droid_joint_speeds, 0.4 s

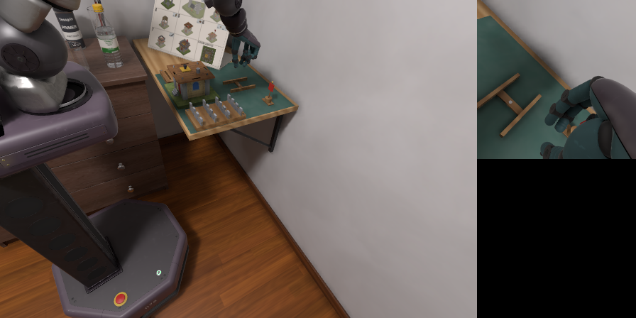R joints 20 37 25 100 -25 12 16, 614 31 933, -4 9 -100, 100 8 -3, 18, tips 15 30 124, 24 63 125, 7 63 125, -10 40 66, -21 39 60. Torso joints 681. Base. Camera 68 -573 1293, 48 49 -73, 77 -63 9

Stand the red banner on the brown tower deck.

[0.08, 0.43, -0.08, -0.65, 0.10, 0.22, 0.03, 0.81, 0.000, 0.000, 0.000, 0.000, 0.000, 0.000, 0.000, 0.000, 0.000, 0.000, 0.000, 0.000, 0.000, 0.000, 0.000, 0.000, 0.000, 0.000, 0.000]
